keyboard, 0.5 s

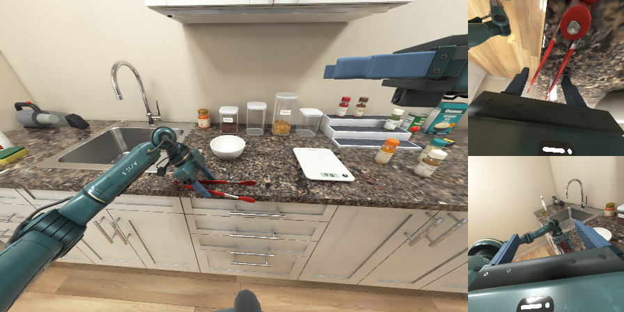R 148 20 252, -93 7 37, 37 11 92, 110. L -83 371 382, 55 83 -5, 11 -2 99, 65. Camera 1296, 0 55 84, 100 0 0

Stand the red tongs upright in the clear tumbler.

L> d1 x62
